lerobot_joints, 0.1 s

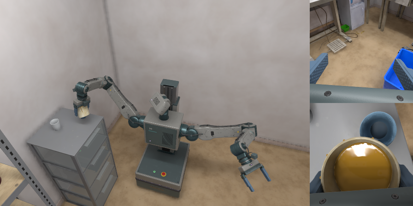R joints 30 133 97 124 -108 -71, 297 -559 101, 14 -19 -97, -94 28 -19, 87. L joints 29 107 112 59 -81 -123, 477 656 42, 63 64 -44, 69 -72 -8, 110. Torso joints 266. Camera 1171 295 1064, -74 -24 -63, -30 95 -1
{"right_j1.pos": 30.1, "right_j2.pos": 133.3, "right_j3.pos": 97.4, "right_j4.pos": 123.5, "right_j5.pos": -107.5, "right_j6.pos": -71.3, "right_grip.pos": 79, "left_j1.pos": 28.9, "left_j2.pos": 106.7, "left_j3.pos": 111.8, "left_j4.pos": 58.8, "left_j5.pos": -81.0, "left_j6.pos": -123.4, "left_grip.pos": 100, "t1.pos": 266.2}

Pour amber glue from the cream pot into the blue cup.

{"right_j1.pos": 33.1, "right_j2.pos": 130.3, "right_j3.pos": 95.7, "right_j4.pos": 125.8, "right_j5.pos": -107.5, "right_j6.pos": -69.7, "right_grip.pos": 68, "left_j1.pos": 29.0, "left_j2.pos": 106.6, "left_j3.pos": 111.8, "left_j4.pos": 58.8, "left_j5.pos": -81.1, "left_j6.pos": -123.5, "left_grip.pos": 100, "t1.pos": 266.3}
